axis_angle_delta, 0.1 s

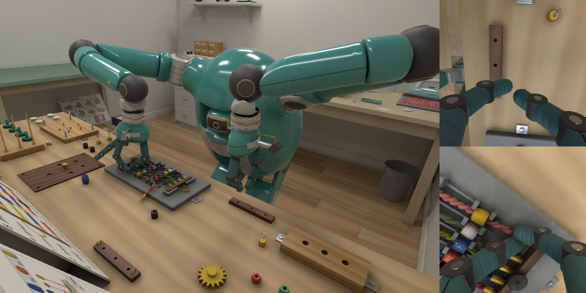R 430 -108 29, 7 -9 -99, 63 -77 11, 39, tips 0 1 141, 12 9 144, -12 104 128. L 381 243 93, -7 0 -100, 100 0 -7, 48, tips 0 9 145, 12 -9 146, -12 -103 128. Base. Camera 851 517 434, -73 -54 -42, -60 80 4

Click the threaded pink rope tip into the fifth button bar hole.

right position: -0.1 0.2 0.1; rotation: 0.02 0.01 1.00 0.8; gripper: 2.4; thumb: 0.0 2.0 -1.6; index: 0.0 -1.5 -0.6; middle: 0.0 0.0 0.0
left position: 0.0 0.0 0.0; gripper: 4.8; thumb: 0.0 0.0 0.0; index: 0.0 0.0 0.0; middle: 0.0 0.0 0.0
base: 0.0 0.0 0.0
